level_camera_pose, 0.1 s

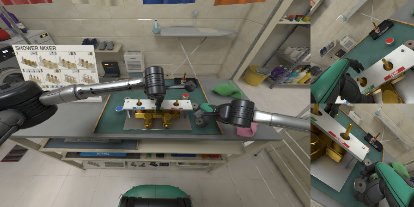R 213 421 274, 0 100 0, -1 0 100, 32, tips 15 22 124, 24 69 126, 6 69 125, -10 43 56, -22 42 51. L 11 351 323, -2 100 1, 0 1 -100, 72, tips 15 -3 124, 24 -90 125, 6 -90 125, -10 -40 66, -21 -39 59. Base. Head 1 39. Camera 450, 0 74 68, 100 0 0
R553605319500600500499500600032t500500500i500500500m500500500r500500500l500500500 L503588331498600501500501400072t500500500i500500500m500500500r500500500l500500500 B500500500 E500500

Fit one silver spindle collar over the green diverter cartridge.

R553602319500600500499500600018t501521495i498487497m500491497l501499501 L503587331498600501500501400073r500500499
